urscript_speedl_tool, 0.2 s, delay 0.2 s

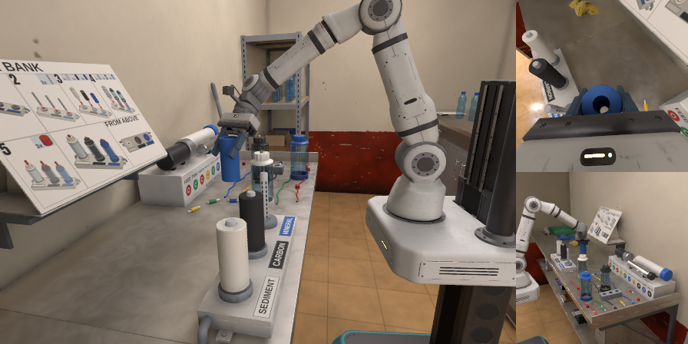R -100 191 790, -43 71 -57, -80 0 60, 53. Base. Camera 413, -1 30 95, 100 3 0

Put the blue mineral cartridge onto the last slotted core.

speedl(in_tool([0.086, -0.198, -0.056, 0.01, 0.00, -0.02]), a=5)
rq_move(154)
set_base([0.000, 0.000, 0.00])
